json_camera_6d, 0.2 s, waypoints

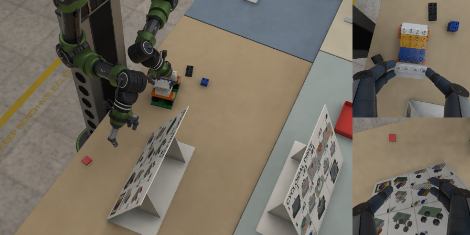R -187 60 1552, -2 58 82, 56 -67 49, 76, tips 0 -47 145, 12 46 146, -12 46 146. L -56 -147 1820, 4 37 93, 96 23 -13, 57, tips 0 36 145, 12 -38 147, -12 -39 147. Base. Camera 1536, 2 -58 -82
{"right": {"position": [-0.187, 0.060, 1.552], "rotation": [-0.826, -0.467, 0.314, 0.563, -0.669, 0.486], "gripper": 0.076, "thumb": [0.000, -0.047, 0.145], "index": [0.012, 0.046, 0.146], "middle": [-0.012, 0.046, 0.146]}, "left": {"position": [-0.056, -0.147, 1.820], "rotation": [0.264, -0.901, 0.344, 0.964, 0.233, -0.130], "gripper": 0.057, "thumb": [0.000, 0.036, 0.145], "index": [0.012, -0.038, 0.147], "middle": [-0.012, -0.039, 0.147]}, "base": [0.000, 0.000, 0.000]}

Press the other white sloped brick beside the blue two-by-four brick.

{"right": {"position": [-0.187, 0.061, 1.552], "rotation": [-0.828, -0.467, 0.310, 0.560, -0.670, 0.487], "gripper": 0.076, "thumb": [0.000, -0.048, 0.145], "index": [0.012, 0.046, 0.146], "middle": [-0.012, 0.046, 0.146]}, "left": {"position": [-0.057, -0.144, 1.827], "rotation": [0.275, -0.899, 0.341, 0.961, 0.245, -0.130], "gripper": 0.042, "thumb": [0.000, 0.003, 0.133], "index": [0.012, -0.007, 0.139], "middle": [-0.012, -0.009, 0.139]}, "base": [0.000, 0.000, -0.001]}
